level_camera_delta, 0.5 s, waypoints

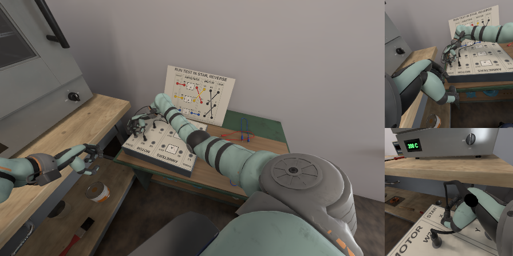R -234 504 386, -17 67 -73, -97 2 24, 2, tips 14 29 90, 15 50 92, 5 38 52. L -244 389 179, 47 88 8, 17 0 -98, 11, tips 14 -22 90, 14 -57 92, 6 -36 62. Base. Head -36 41. Camera 613, 7 75 66, 100 -9 0

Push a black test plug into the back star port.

R499506501500500500498t501506498i501494497m500500500 L500500500500500500499t500500500i500500500m500500500 E500500
